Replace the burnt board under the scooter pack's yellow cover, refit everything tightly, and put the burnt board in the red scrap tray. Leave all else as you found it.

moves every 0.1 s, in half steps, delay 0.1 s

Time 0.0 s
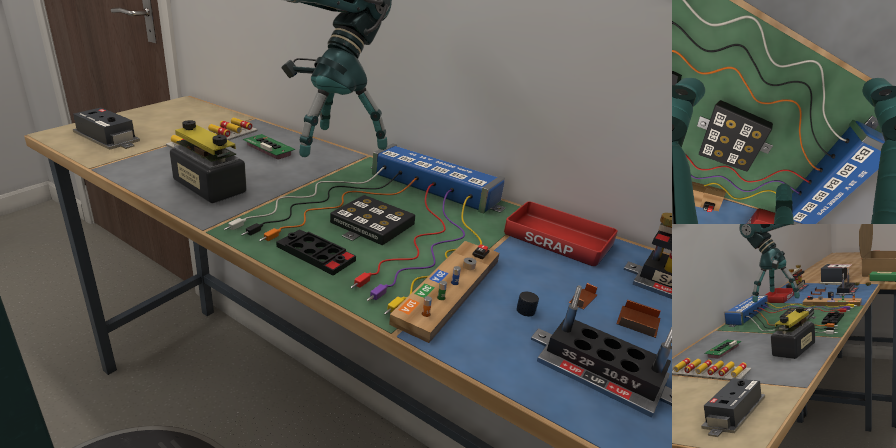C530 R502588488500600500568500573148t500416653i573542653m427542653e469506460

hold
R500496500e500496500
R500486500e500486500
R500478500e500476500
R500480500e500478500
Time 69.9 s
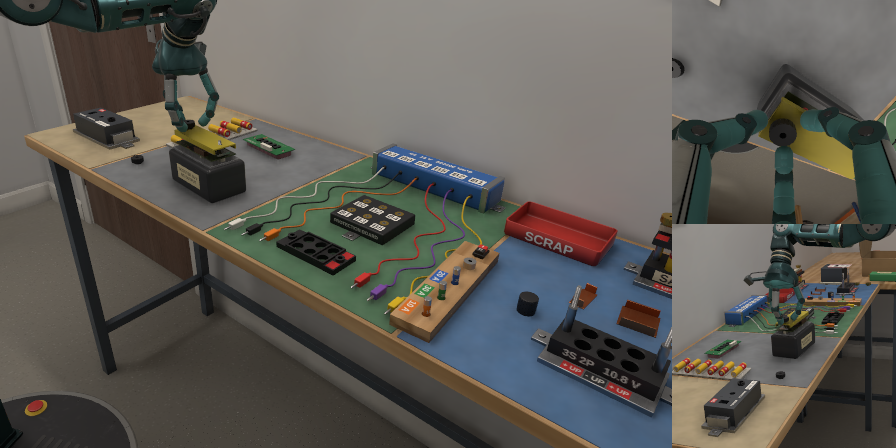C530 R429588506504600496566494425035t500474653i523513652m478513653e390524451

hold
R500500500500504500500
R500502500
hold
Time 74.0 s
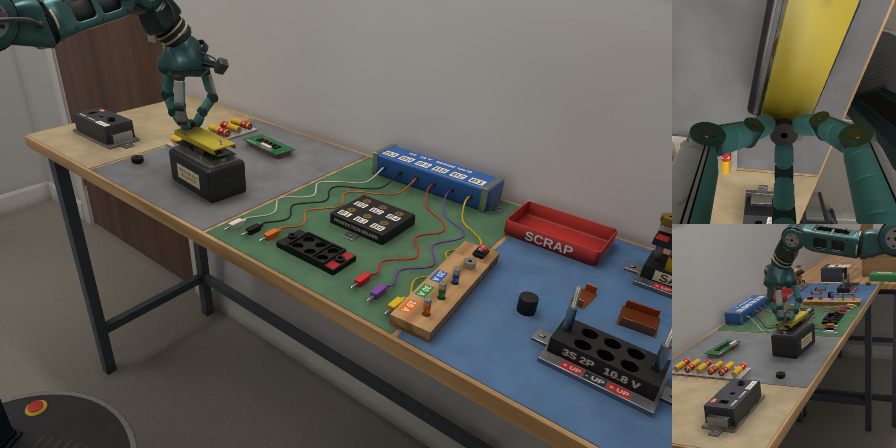C530 R428588506495600497413495450019t500482652i515509652m484509652e375532446

R501498497501564502500t500498500i501501500m499501500
R499500498501602502500t500498499i502501499m499501499
R500502500500616500500t500498499i502501499m498501499
R500502500500618500500t500495500i505503500m495503500
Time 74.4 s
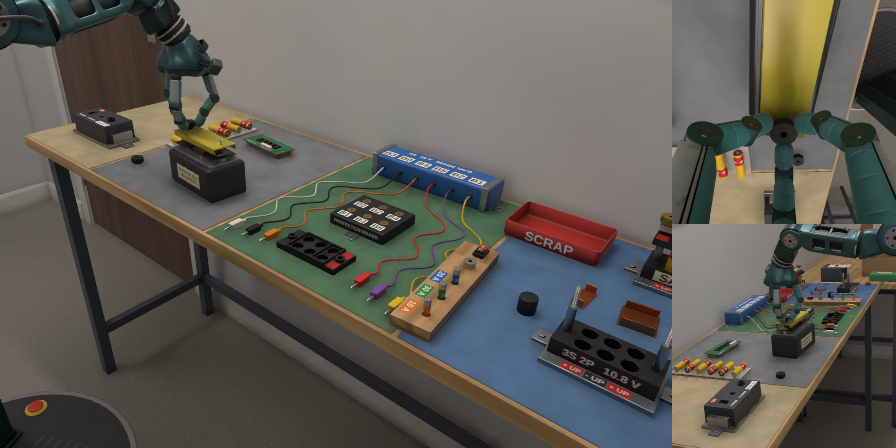C530 R428588506495600499403495474024t500479652i517510652m483510652e375531448

R500498500500618500500
R500498500500618500500
R501500502498618501500
R500500500498616501500t500499500
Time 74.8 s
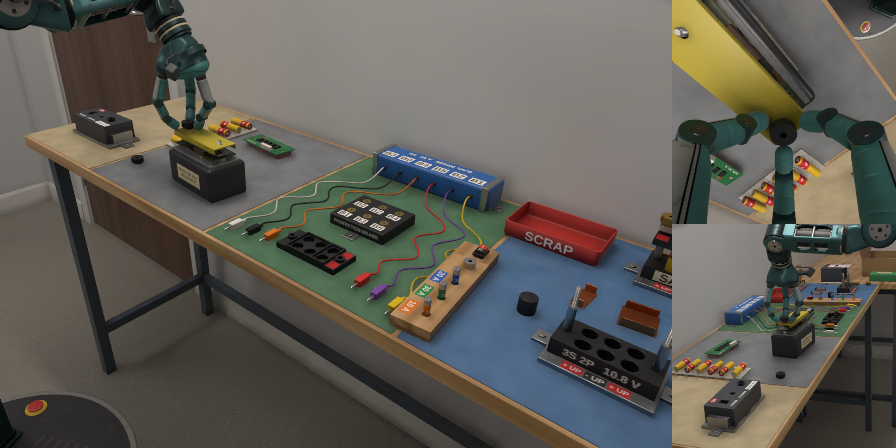C530 R428588506496600504416495554034t500475652i522513652m478513652e380525458

R500498500500616500500
R502500499500616500500
R502500499500618500500
R500498500500618500500
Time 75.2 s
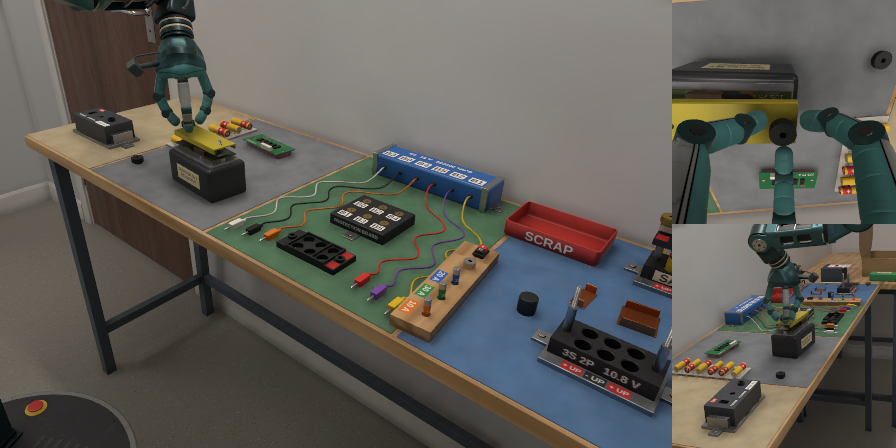C530 R428588506500600506483494598035t500474652i522513652m478513652e388515468

R500498500500618500500
R502500499501616502500
R501500497501616502500
R501500497501618502500
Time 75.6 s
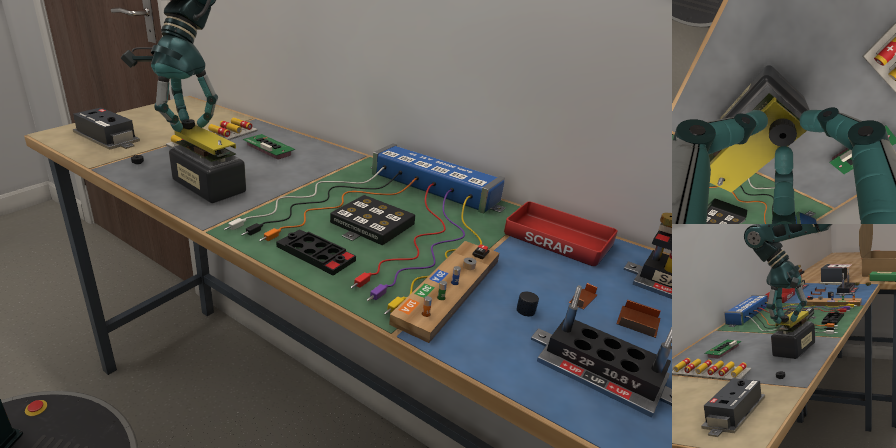C530 R428588506504600504561494579035t500474652i522513652m478513652e397506471

R499500498501618502500
R500500500500618500500
R500500500500616500500
R500500500502616499500
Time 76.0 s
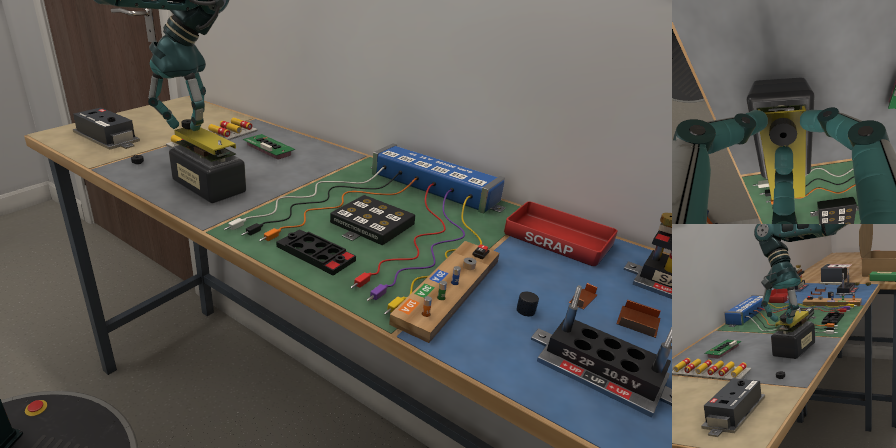C530 R428588506506600500599494508035t500474652i522513652m478513652e398513462

R499500498503618501500
R499500498503618501500
R499500498501616502500
R497500499500592500500
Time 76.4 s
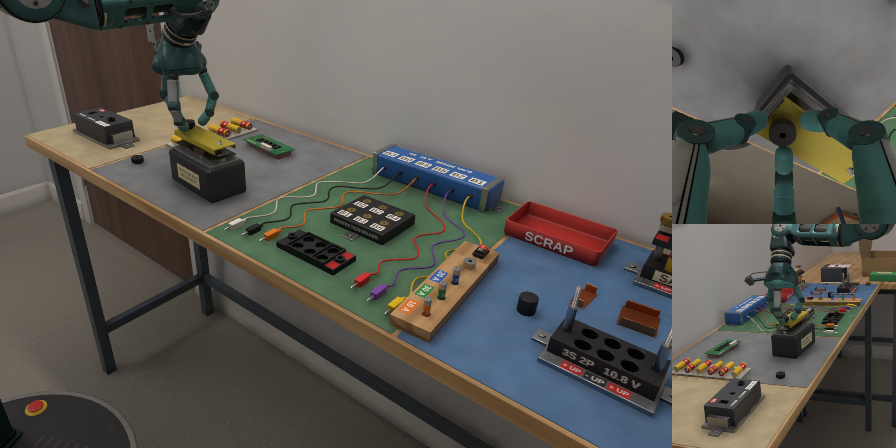C530 R429588506504600497573495432035t500474652i522513652m478513652e390524452

R498500501500548500500
hold
hold
R502502499500500500500
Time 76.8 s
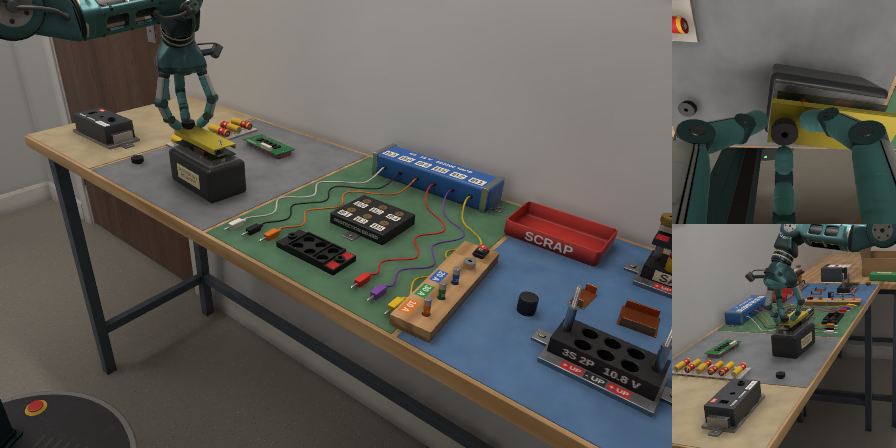C530 R428588506502600495539495408035t500474652i522513652m478513652e386528448

R499500498
hold
hold
R500500500t500505500i496498500m504498500
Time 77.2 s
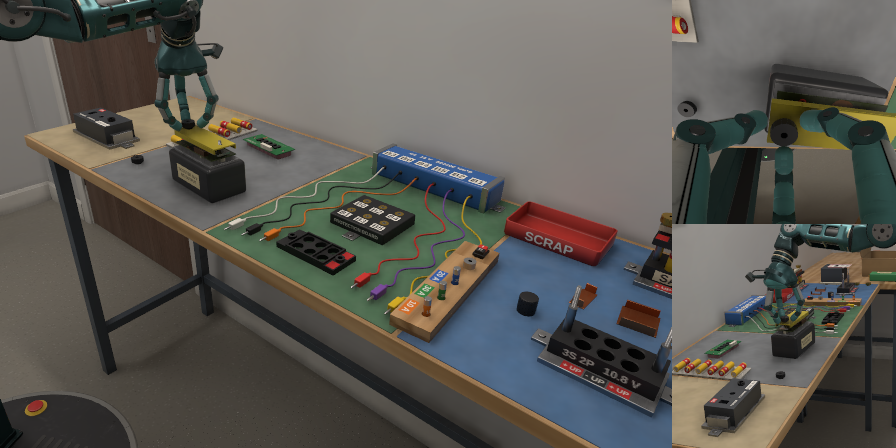C530 R428588506502600495539495408035t500474652i522513652m478513652e386528448

Rt500510500
Rt500507500i496498500m504498500
Rt500504500i496498500m504498500
Rt500499500i496498500m504498500
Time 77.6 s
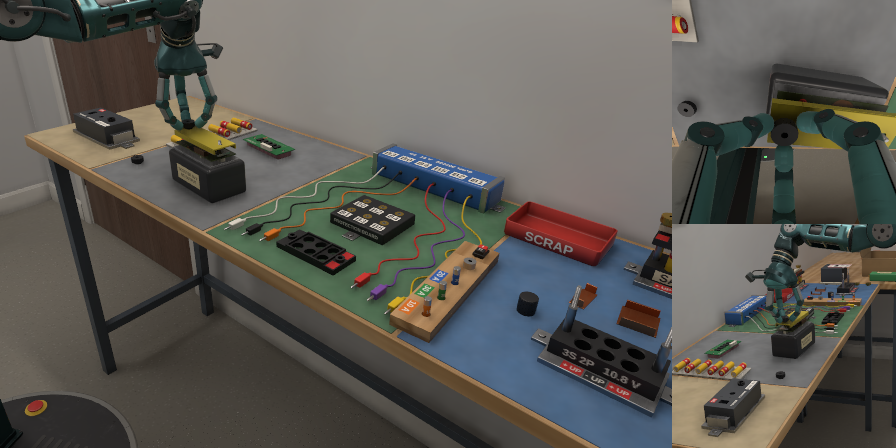C530 R428588506502600495539495408025t500481652i519511652m481511652e386528448

Ri496498500m504498500
Rt500504498i497498498m503498498
Rt500508497i492495496m508495496
Rt500512495i487493492m513493492
Rm512493493
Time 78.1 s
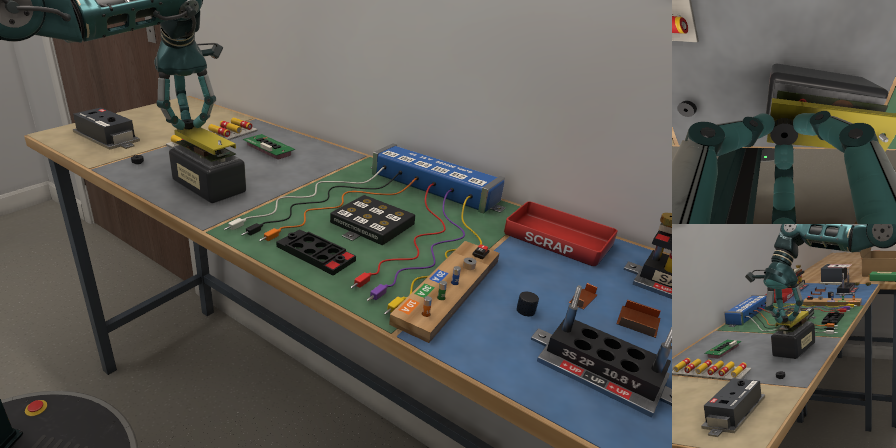C530 R428588506502600495539495408021t500481652i516509652m484509652e386528448

R501500497500476500500
R501498497500432500500
R501498497499396498500i488494494
R501498497500384500500m511494494
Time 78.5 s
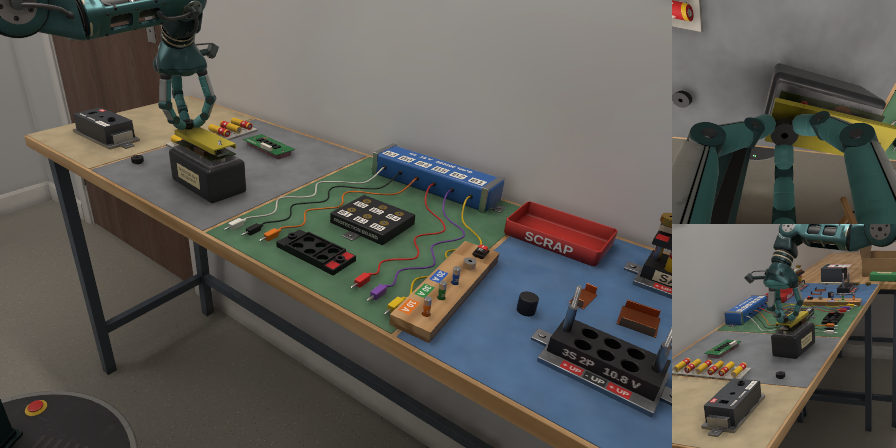C530 R428588506503600496557495418019t500482652i516509651m485509651e388526450

R501498497500382500500
R502498499498382501500
R502498499497382499500
R502498499498384501500
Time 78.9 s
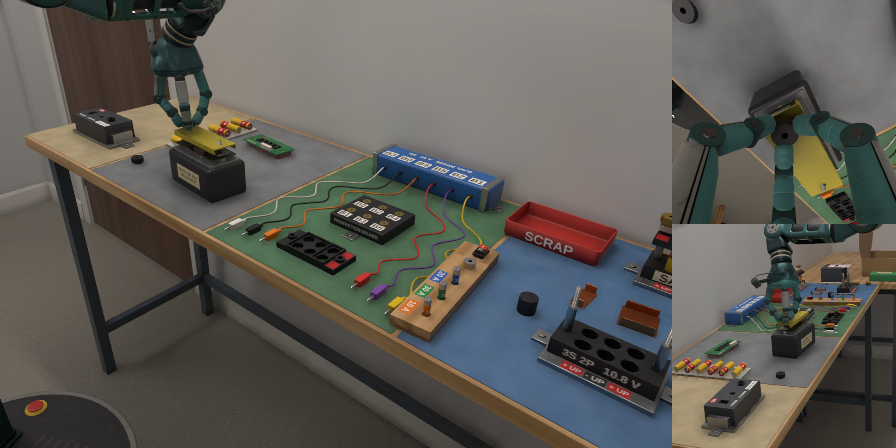C530 R428588506506600500599494486019t500482652i516509651m485509651e396517459

R502498499498382501500
R502498499499382498500
R500498500499382498500
R501498502499384498500
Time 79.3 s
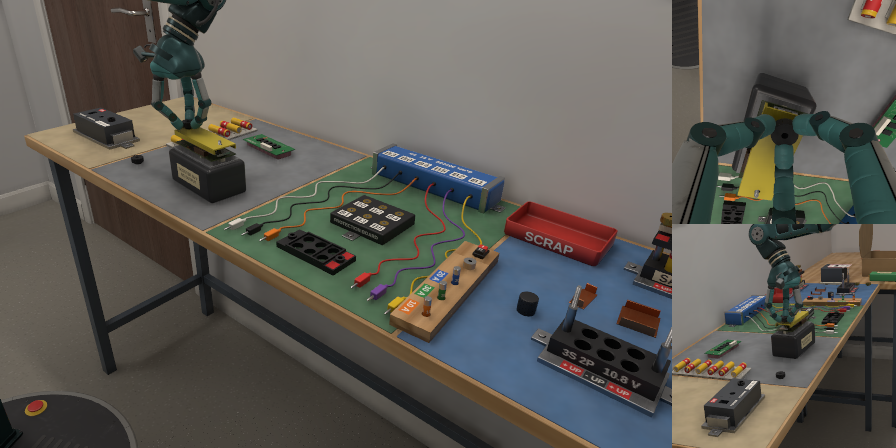C530 R428588506504600504578495563019t500482652i516509652m485509651e398507468

R501498502499384498500
R501498502499384498500
R501498502499382498500
R499498503500382500500
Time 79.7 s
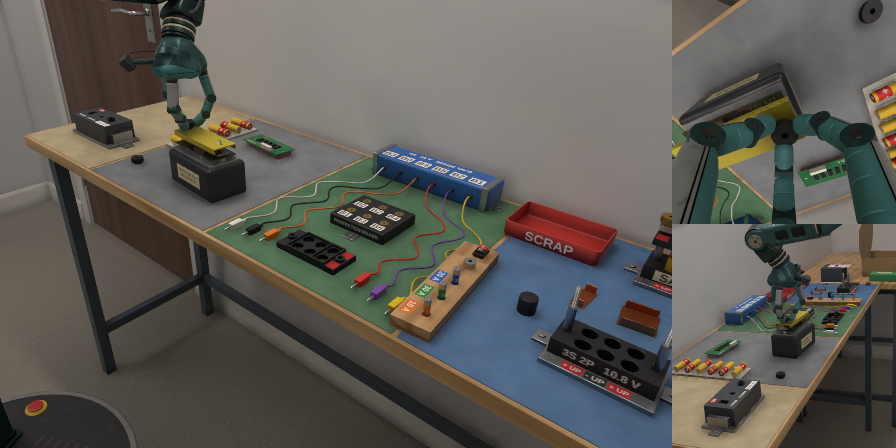C530 R428588506501600505507495600019t500482652i516509652m485509651e391511469

R498498501500382500500i488494494m512495494
R498498501499384498500i488494494m512495494
R498500501501384497500i488494494m512495494
R498500501502384499500i488494494m512495494
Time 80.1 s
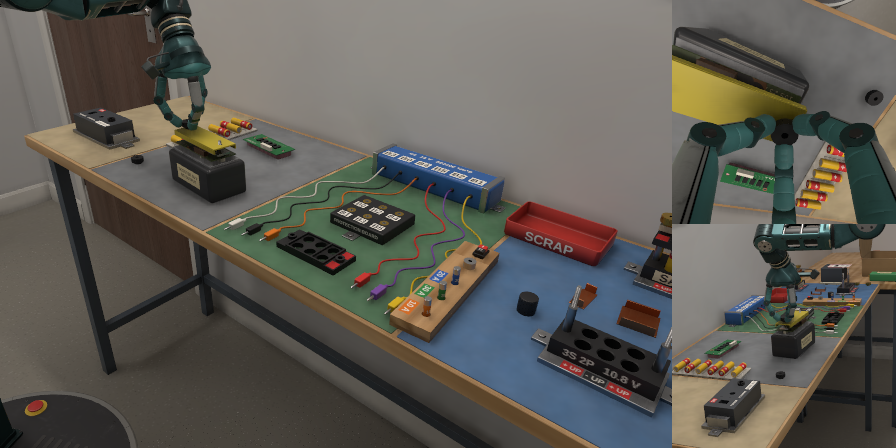C530 R428588506496600503431495573019t500482652i516509652m485509651e382522462

R497498499500382500500i488494494m512495494
R497498499500382500500i488495494m512495494
R497500499500382500500i488495494m512495494
R497500499501384502500i488495494m512495494
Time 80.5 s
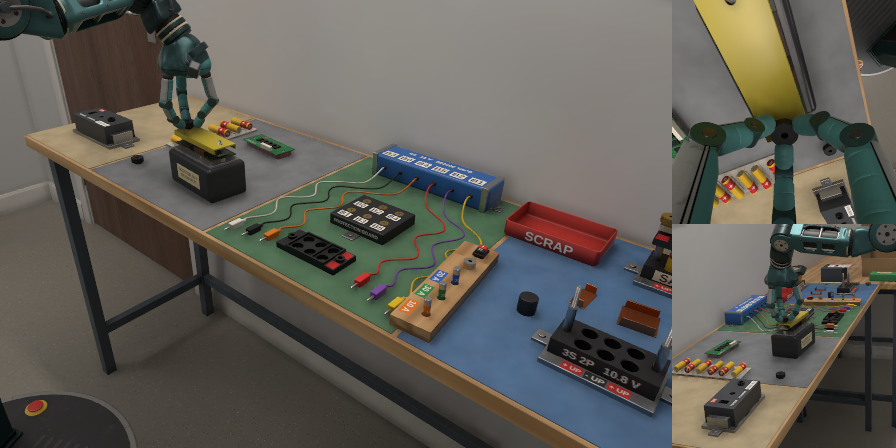C530 R428588506495600500401496509019t500482652i516509652m484509651e376530452

R497498499503408501500t500505498i494497498m506498498
R499498498503448501500t500499500i499500500m501500500
R499500498501504502500i501500500m499500500
R496500498501564502500t500498500i501501500m499501500
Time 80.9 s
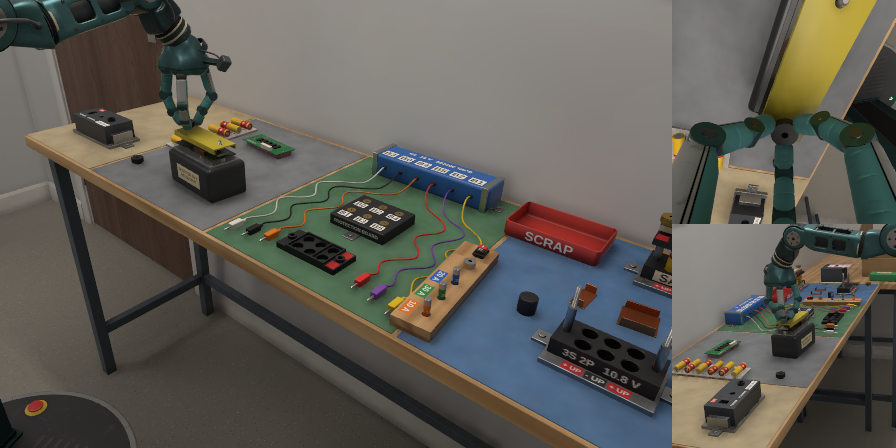C530 R428587506497600497420496440021t500481652i516509652m484509652e375532446

R497500499501602502500i502501499m499501499
R500500500500616500500t500498500i503501500m498501500
R500500500500618500500t500495500i504503500m496502500
R500500500500618500500t500495500i504502501m496502501
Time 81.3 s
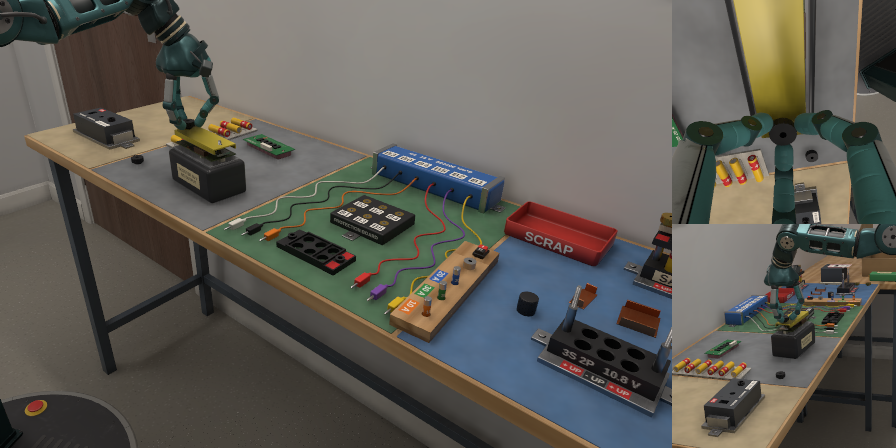C530 R428588506495600500400495495025t500479652i518510652m482510652e376530451

R501500502500618500500m496502500
R501500502500618500500i502501500
R500498500500618500500
R500498500500618500500
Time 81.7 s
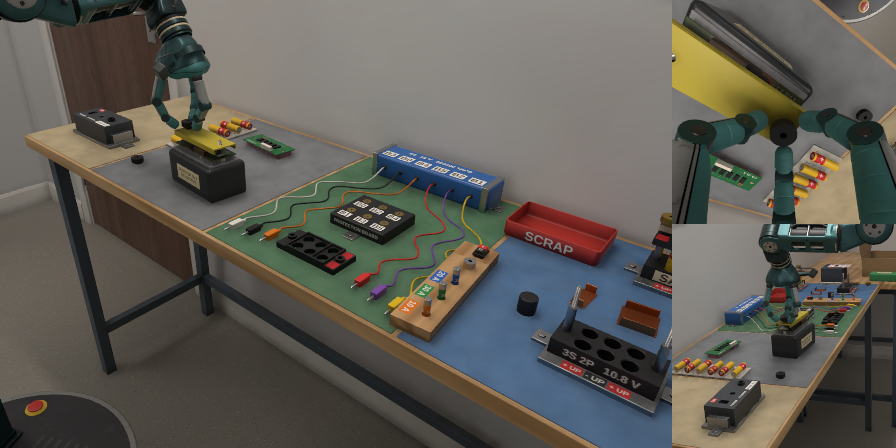C530 R428588506497600504429495570034t500474652i522512652m478513652e382523461

R500500500500616500500
R502500499501616502500
R502498499501616502500
R502498499501618502500
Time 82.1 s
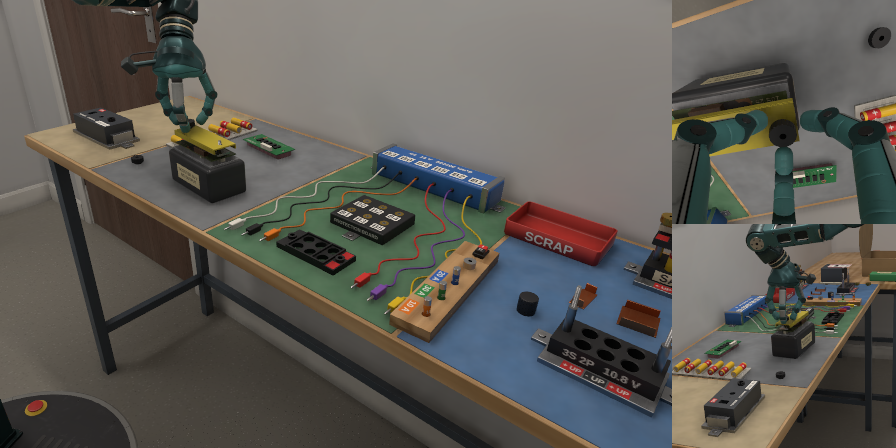C530 R428588506501600505493495600035t500474652i522513652m477513652e391512469

R500500500500618500500
R499500498498618501500
R500498500501616502500
R502500499501616502500
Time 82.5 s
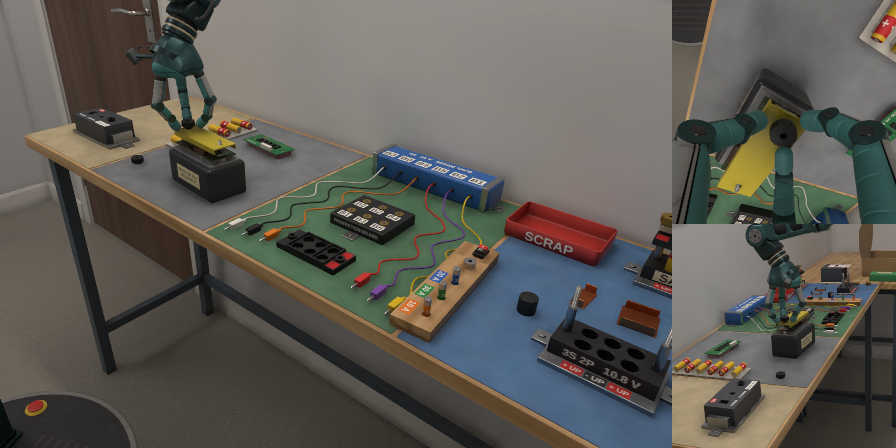C530 R428588506505600503576495565035t500474652i522513652m477513652e398507469

R499500498503618501500
R499500498500618500500
R499500498501616502500
R500500500501616502500
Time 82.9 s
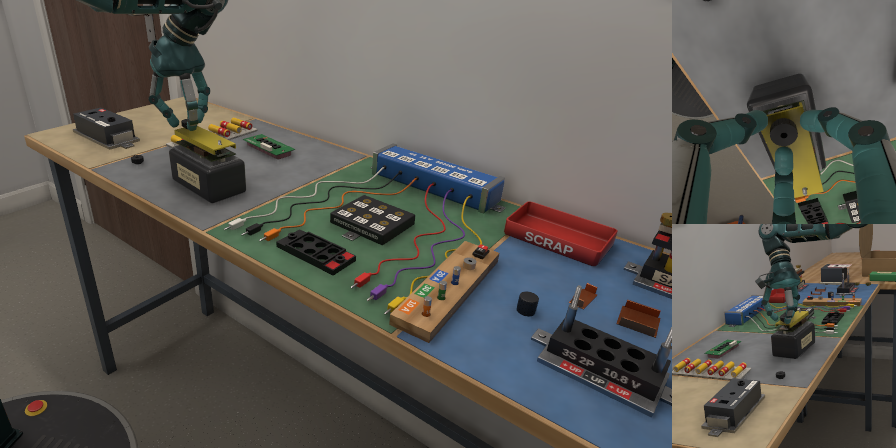C530 R428588506506600499599494488035t500474652i522513652m477513652e396516459

R499500498502618499500
R500500500500618500500
R499500498500616500500
R500500500500616500500
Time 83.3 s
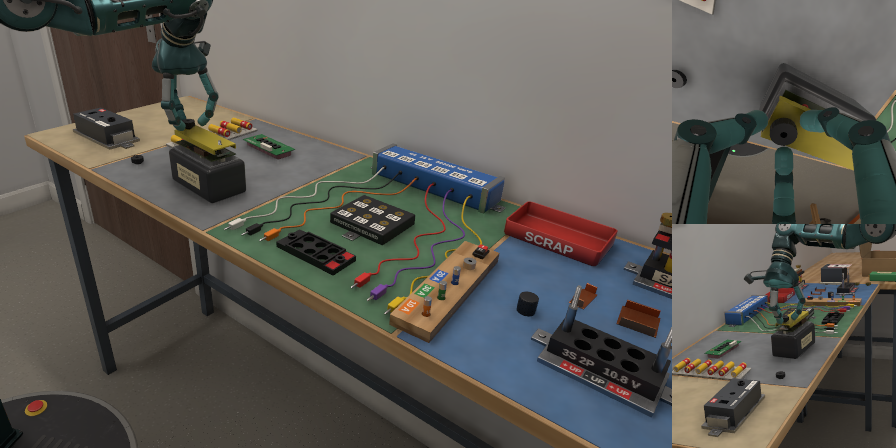C530 R428587506503600496558495418035t500474652i522513652m477513652e388526450

R498500501502592499500
R498500501502548499500
R500500500502514499500
R500500500
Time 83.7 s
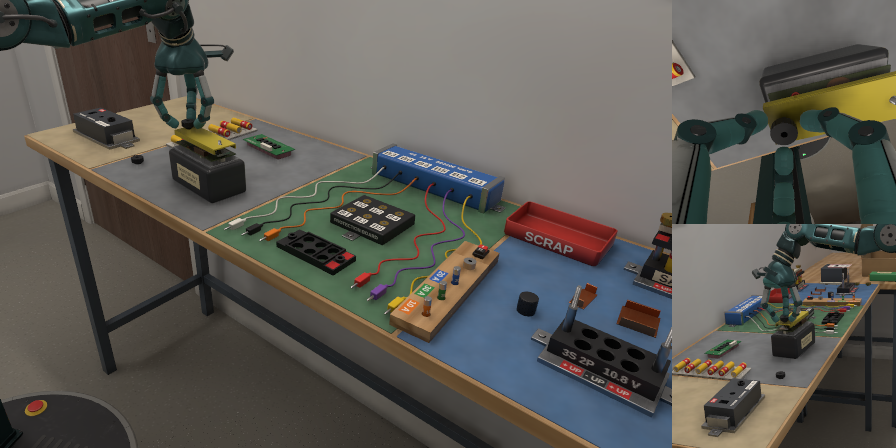C530 R428587506500600495500495400035t500474652i522513652m477513652e381531445

hold
hold
R500502500
R500502500498500501500t500502500i498499500m501499500
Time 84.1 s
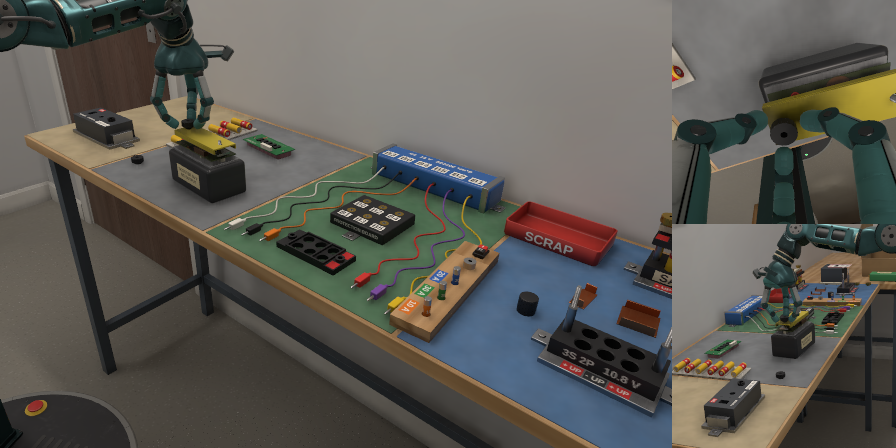C530 R428587506501600496499496400035t500474652i522513652m477513652e381531445

Rt500508500i493496500m506496500
Rt500501500i499499500m501500500
Rt500504498i494497498m506497498
Rt500503500i497499500m502499500
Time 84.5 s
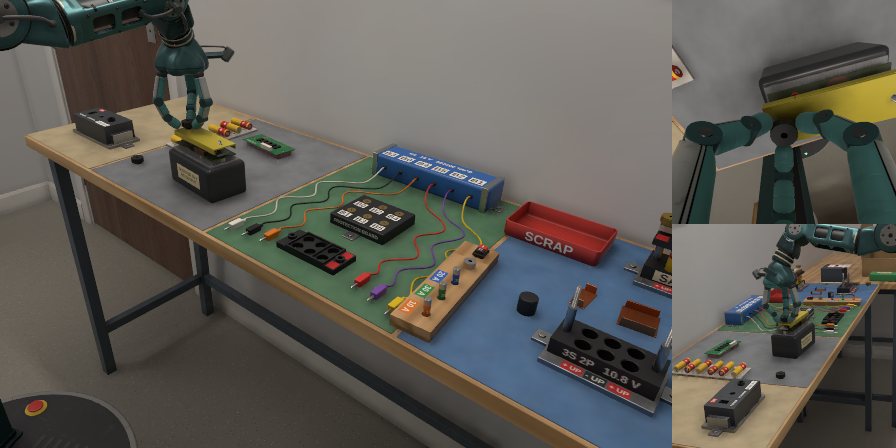C530 R428588506500600495499495400028t500478652i519511652m480511652e381531445

Rm503498501
Ri498499501
Rt500498500i501501500m503498500
Rt500503498i496498498m503498498
Rt500508497i491495496m508495496
R500500500500492500500i490494495m509495495
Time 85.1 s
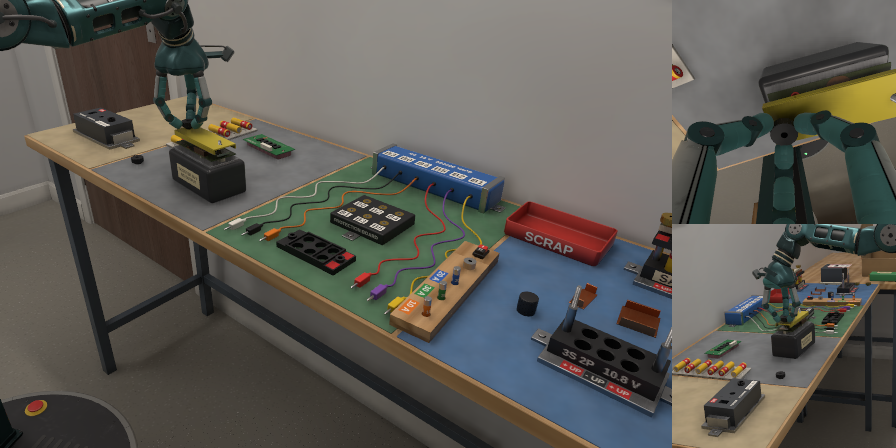C530 R428588506500600495499495400022t500480652i517510652m483510652e381531445

R500500500500454500500i491495496
R499500498500412500500
R499500498500388500500t500507497
R500500500500382500500t500508496i489494494m509495495
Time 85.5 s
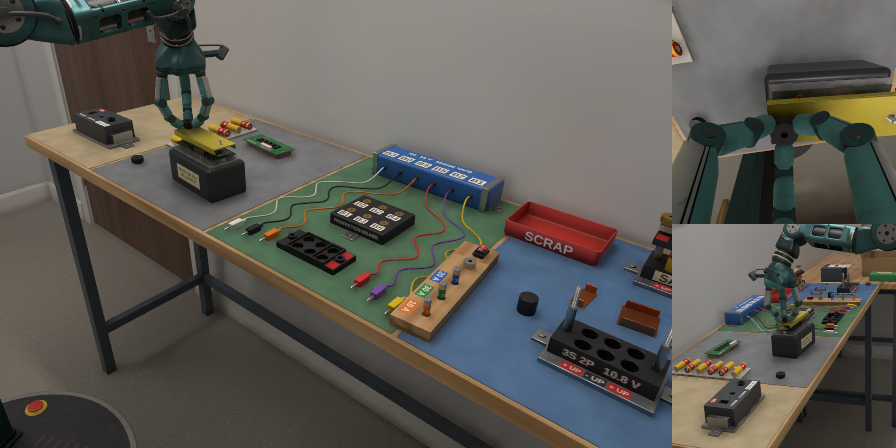C530 R428588506501600495519495402020t500482652i516509652m484509652e384529447

R502500499498382501500t500509496i488493494m511494495
R502500499498384501500t500509496i487493493m512493494
R502498499498384501500
R500500500500382500500
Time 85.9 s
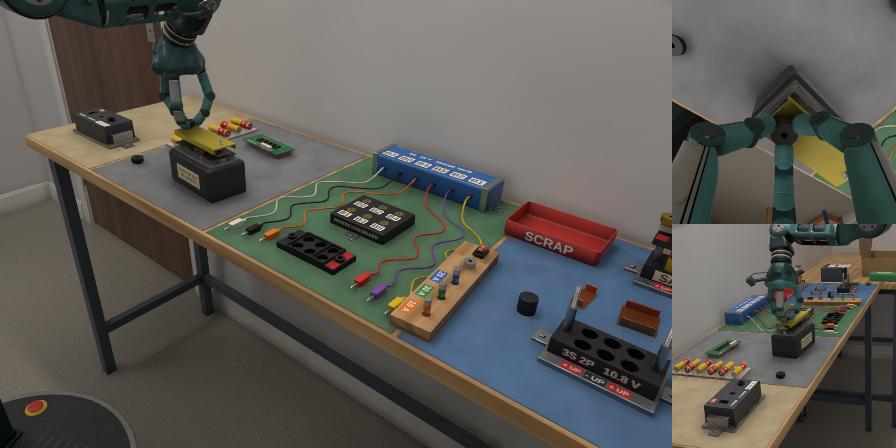C530 R428588506505600498590495457019t500482652i516509652m484509651e393520455

R500500500500382500500m511494494
R500498500500382500500
R500498500498382501500
R500500500498382501500
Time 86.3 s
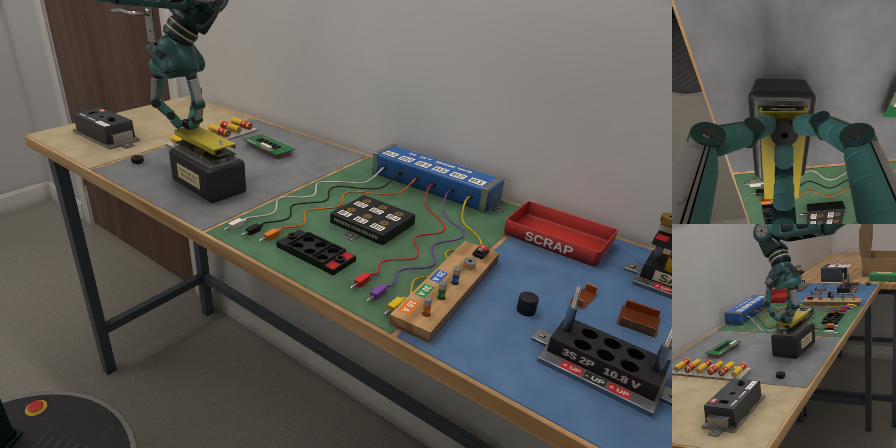C530 R428588506505600502593495537019t500482652i516509652m485509651e398510465

R500500500500384500500
R500498500500384500500
R500500500499382498500
R500500500499382498500
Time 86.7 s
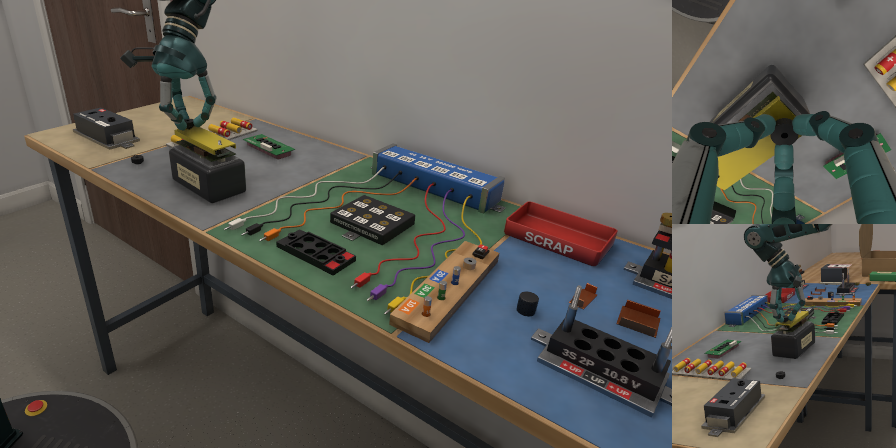C530 R428588506501600505536495593019t500482652i516509652m485509651e395507471

R500500500500382500500
R498500501500382500500
R498500501500382500500
R498500501502382499500
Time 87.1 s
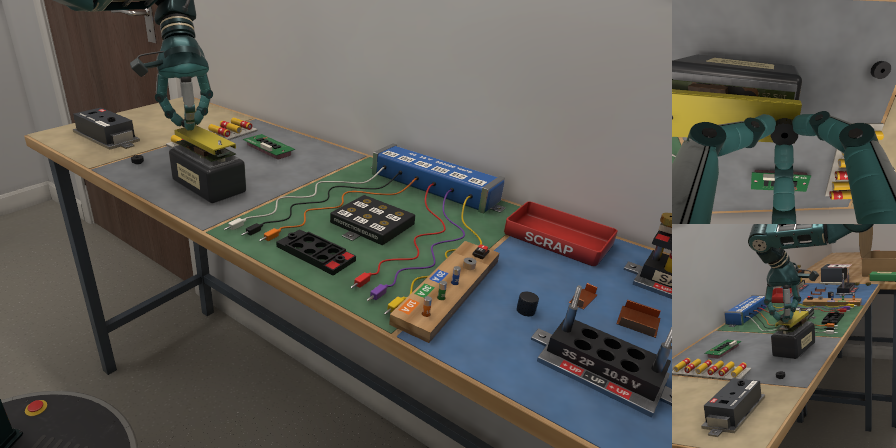C530 R428588506498600504465495593019t500482652i516509652m485509651e386518466

R498500501502382499500
R497500499502382499500
R499500498500384500500
R499500498500384500500
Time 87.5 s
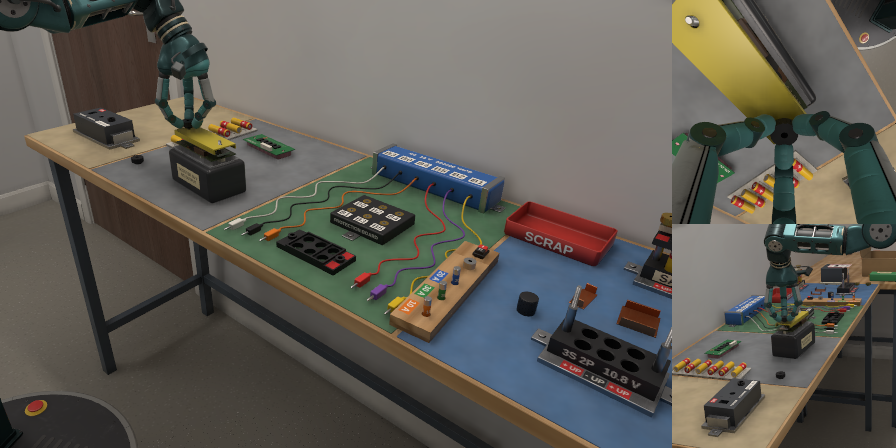C530 R428588506495600501404495527019t500482652i515509651m484509651e378527455

R499500498500382500500t500510496i487494494m511495495
R499500498503390501500i487494494m511495495
R500500500503428501500i487494494m511495495
R500500500t500510495i486494493m511495494
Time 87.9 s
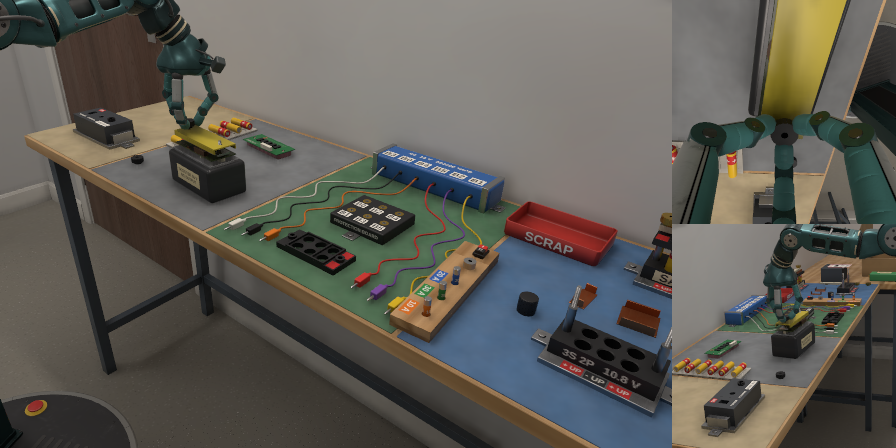C530 R428587506496600497414495449019t500482652i516509652m484509651e375532447

Ri486494493m512495494
Ri486494493m512495494
Ri486494493m511495495
Ri486494493m511495495
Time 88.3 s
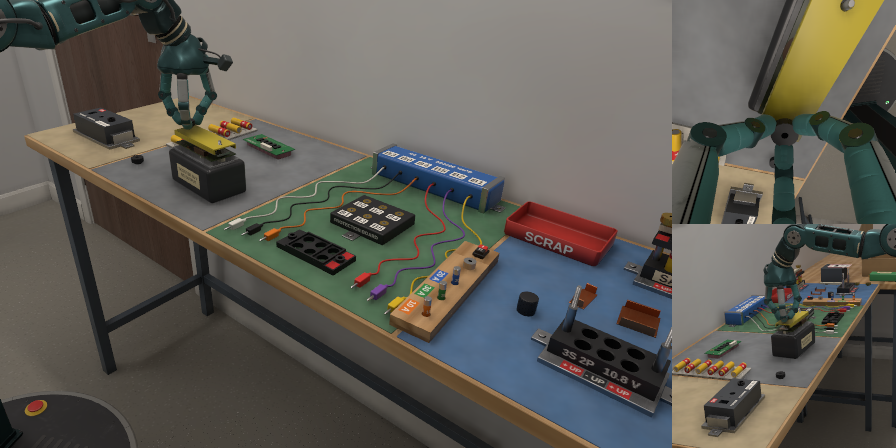C530 R428587506497600497421496439019t500483652i516509652m485509651e375532446

R499500498i486494493m511495495
Ri486494493m511495495
R499500498i486494493m512495495
Ri486494493m512495495
Ri486494493m512495495
Ri486494493m512496495
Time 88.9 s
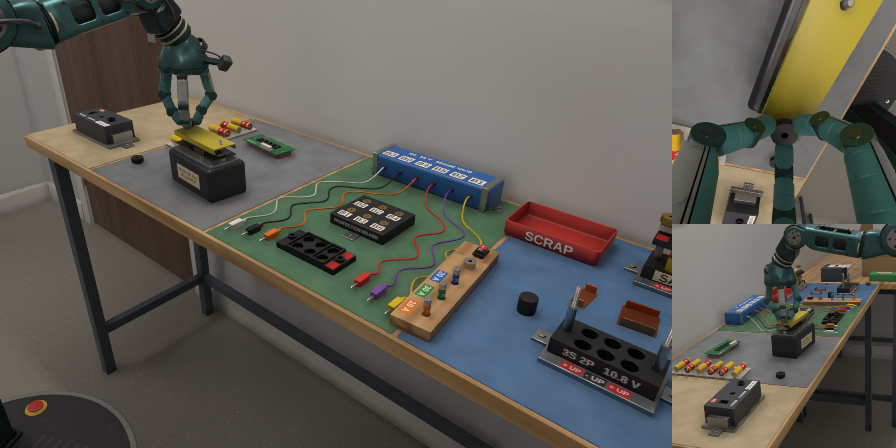C530 R428587506497600497421496439019t500483652i516509652m484509652e375532445

R499498498t500509496i487495494m511496495
R499494498i487495494m510496495
R499488498t500508496i488496494m510497495
R499482498i488496494m510497495
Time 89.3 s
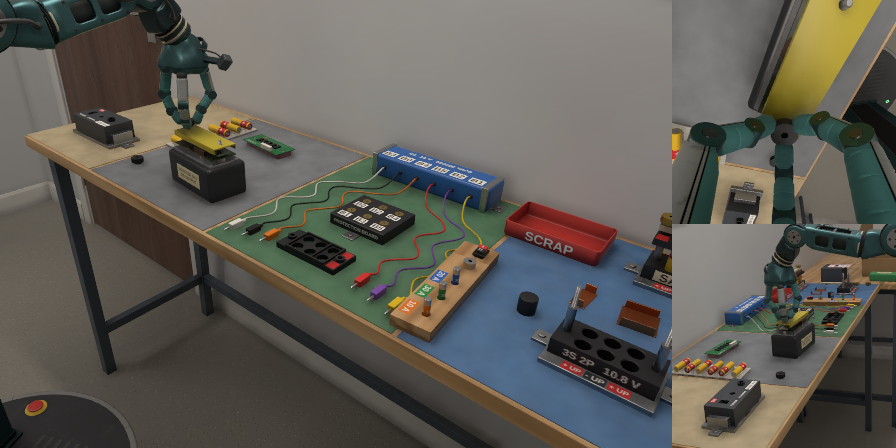C530 R428587506496600497421495439019t500482652i516509652m484509652e375532445

R500484500i488496495m509497496
R500492500i488496494m509497496
Rt500508497i488496495m509497497
Ri488496495m509497497
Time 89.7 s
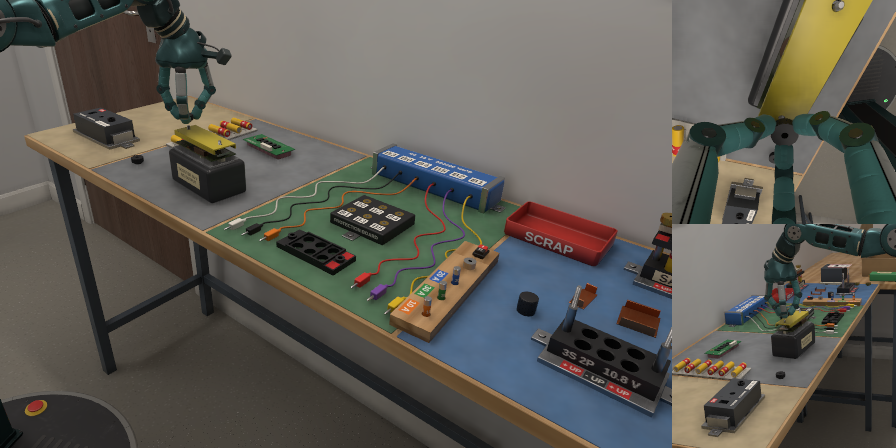C530 R428584506496600497421495439019t500482652i516509652m484509652e375532445

Ri488496495m509497496
Ri488496495m510497496
Ri488496495m510497496
R501498502i488496495m509498496
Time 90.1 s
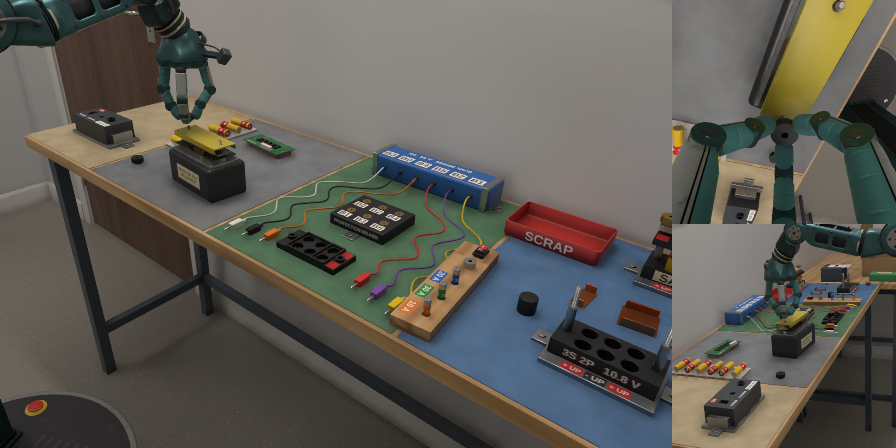C530 R428584506496600497421495439019t500482652i516509652m484509652e375532445

Ri488496495m509498496
Ri488496495m509498496
Ri487496494m509498496
Ri487496494m510498496
R496500501i487496494m510498496
